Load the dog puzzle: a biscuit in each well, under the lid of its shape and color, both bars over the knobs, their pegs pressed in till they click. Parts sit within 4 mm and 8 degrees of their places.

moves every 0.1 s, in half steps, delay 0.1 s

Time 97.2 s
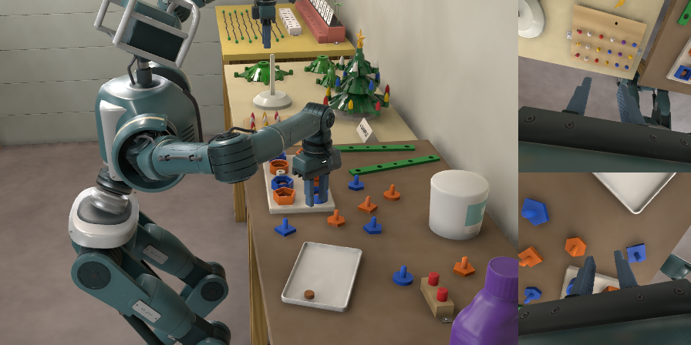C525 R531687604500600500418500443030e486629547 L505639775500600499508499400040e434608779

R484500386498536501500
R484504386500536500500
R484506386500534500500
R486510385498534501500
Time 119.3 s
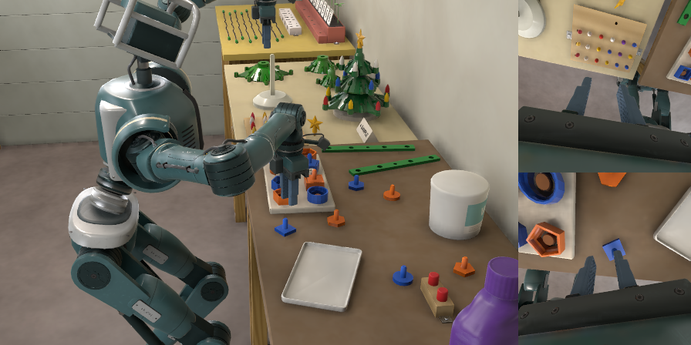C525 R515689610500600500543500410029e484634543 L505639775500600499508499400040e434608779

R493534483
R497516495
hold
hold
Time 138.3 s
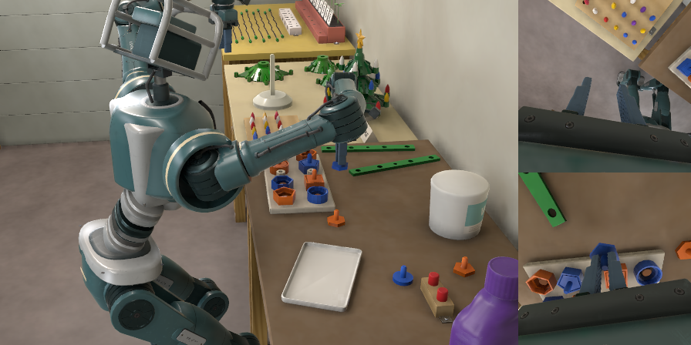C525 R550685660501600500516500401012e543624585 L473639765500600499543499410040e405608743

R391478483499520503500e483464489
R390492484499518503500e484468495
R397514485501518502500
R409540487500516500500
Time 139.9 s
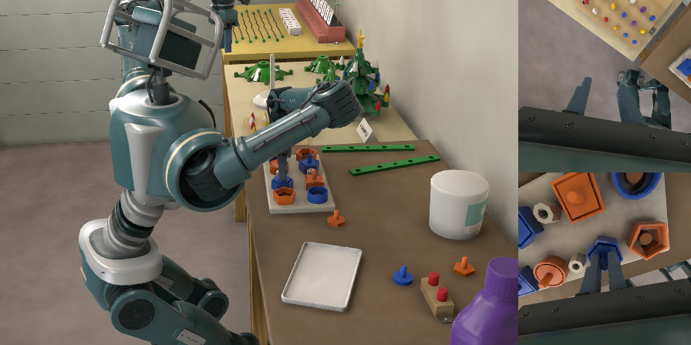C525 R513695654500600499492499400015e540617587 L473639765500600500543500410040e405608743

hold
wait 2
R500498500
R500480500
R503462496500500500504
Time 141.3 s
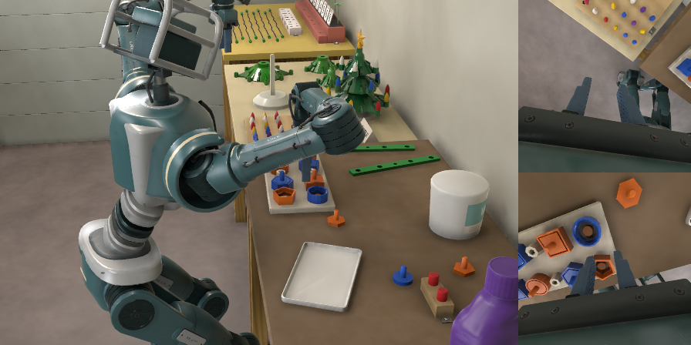C525 R529683629501600500496500400029e538619557 L473639765500600499543499410040e405608743

R555496407498496501500
R555498407498496501500e466538414
R556500409497494499500e463538422
R556502409499494498500e461542430
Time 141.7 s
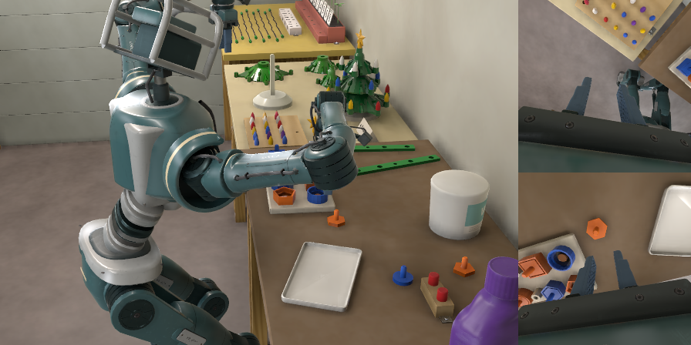C525 R540682610500600500500500400029e532628537 L473639765500600499543499410040e405608743

R558504408e460544438
R557504406500496500500
R555506407497496499500
R556510409497496499500
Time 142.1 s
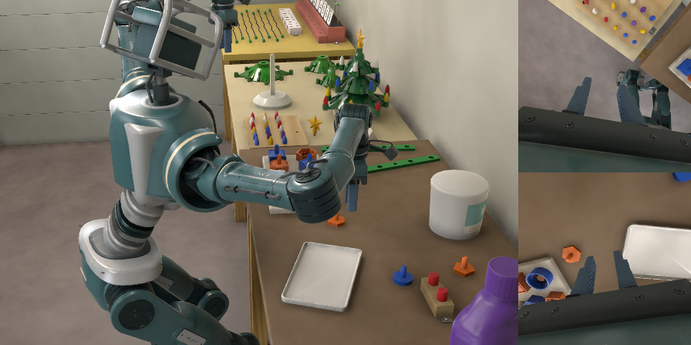C525 R552683591500600500503500400029e524637524 L473639765500600499543499410040e405608743

R556512409497496499500
R556514409500494500500
R556516409
R554520410499496498500
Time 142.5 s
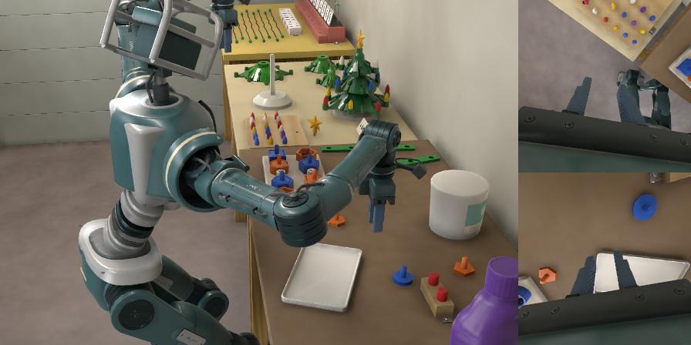C525 R563685572499600500507500400029e517645516 L473639765500600499543499410040e405608743

R551524416497496499500
R545528426497496499500
R530532450
R515534474
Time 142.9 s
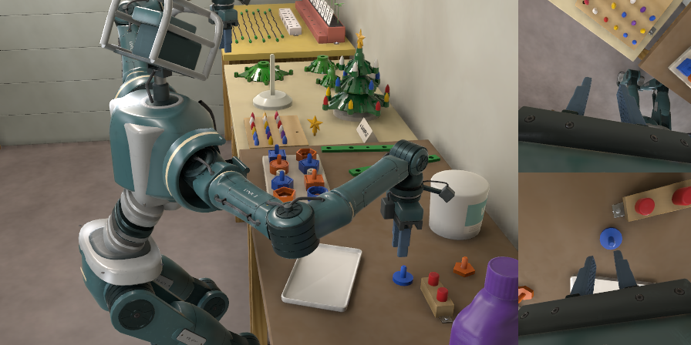C525 R573691556499600500509500400029e513649514 L473639765500600499543499410040e405608743

R507522492
hold
hold
hold
hold
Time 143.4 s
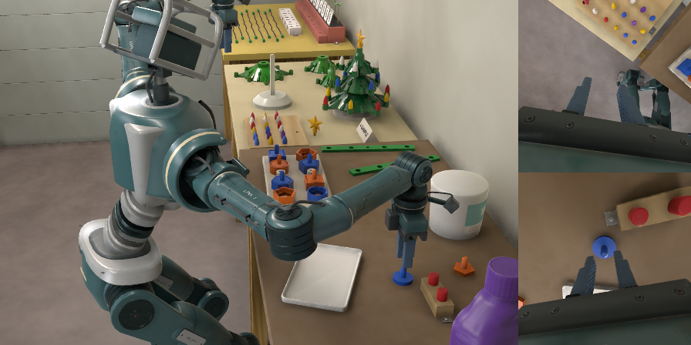C525 R575694554500600499509499400029e513650513 L473639765500600500543499410040e405608743

R503514501502498499500
R503528501
R502534499
R500530500
R500524500
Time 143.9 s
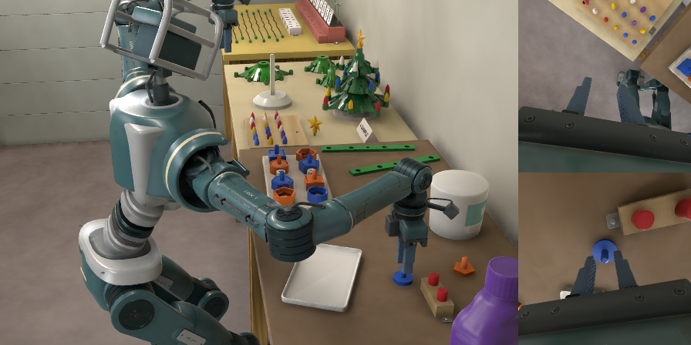C525 R575699554500600500510500401029e512651513 L473639765500600500543500410040e405608743

R500520500
hold
R500504500
hold
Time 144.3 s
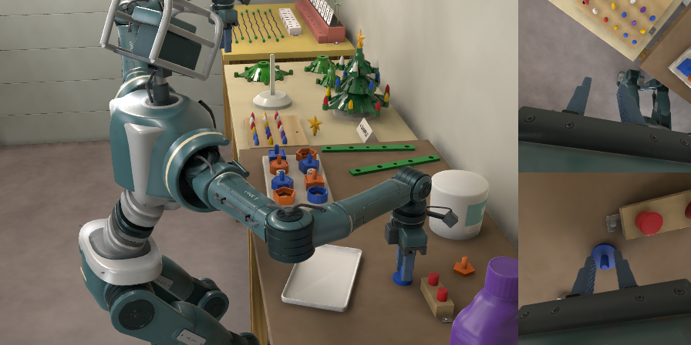C525 R575703554500600500510500401029e512651513 L473639765500600500543500410040e405608743

R500500500500500500482
hold
hold
hold
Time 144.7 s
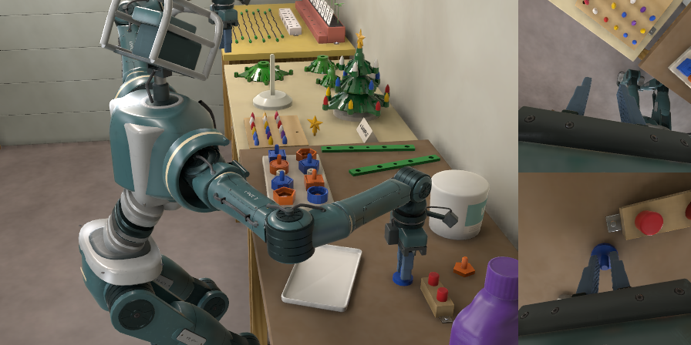C525 R575703554500600500510500401013e512651513 L473639765500600500543500410040e405608743

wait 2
R497490506500500500497
R491472516500500500497
R482458539500500500497
R470454568
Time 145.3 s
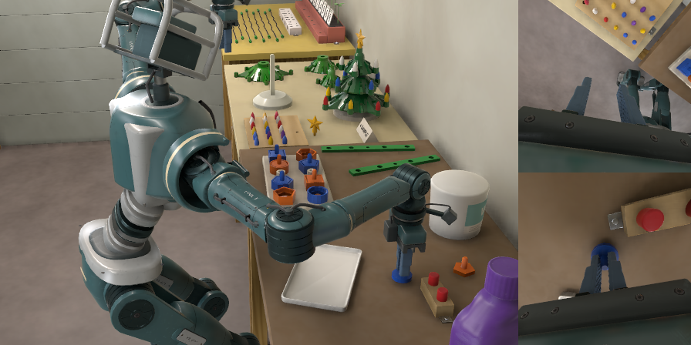C525 R574700556500600500510500401012e512651513 L473639765500600500543500410040e405608743

R463458588e524472519
R456464596e528464523
R456468596
R454474597
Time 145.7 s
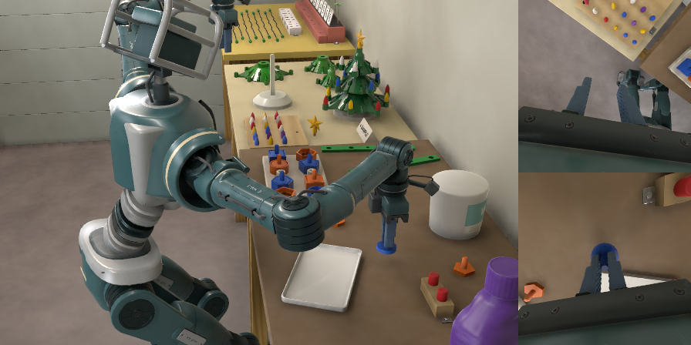C525 R567692572500600500510500401012e517646516 L473639765500600500543500410040e405608743

R455478599
R453480600
R453482600e541452555
R453484600
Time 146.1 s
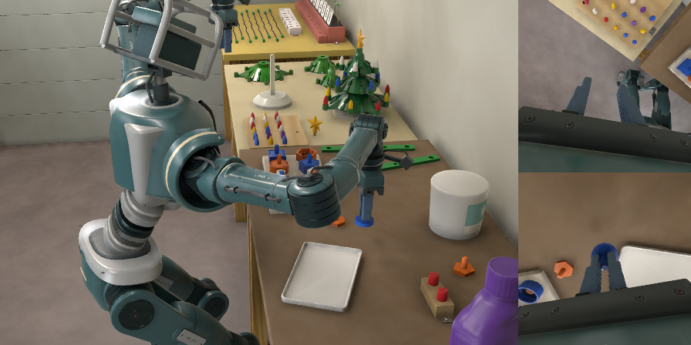C525 R557687592500600499510499401012e525638524 L473639765500600500543500410040e405608743

R455488599
R454492601
R456496600e536458585
R456498600e531456592
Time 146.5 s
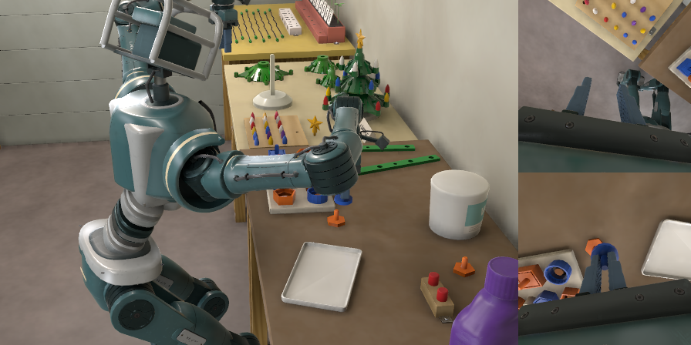C525 R547684612500600499510499401012e533629539 L473639765500600500543500410040e405608743

R456506596
R459516590
R470528571
R482534543
